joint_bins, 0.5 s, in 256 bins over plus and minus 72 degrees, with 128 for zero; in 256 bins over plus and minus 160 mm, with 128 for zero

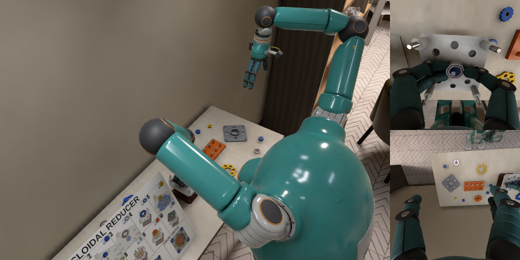R joints 8 131 25 108 135 -93 -58, 328 -336 390, 0 0 -100, 0 100 0, 126, tips 0 -75 146, 12 74 147, -12 74 147. L joints 126 32 -125 105 -66 41 -13, 411 35 78, 1 -2 -100, -1 -100 2, 25, tips 0 23 130, 12 -19 131, -12 -19 131. Torso joints 472. Base. Camera -83 642 1082, 43 -59 -69, -82 -58 -2

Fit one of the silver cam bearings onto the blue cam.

128 128 128 128 128 128 128 255 128 128 128 128 128 128 128 128 128 128 128 128 128 128 128 128 67 128 133 129 128 123 129 128 123 129 128 128 128 128
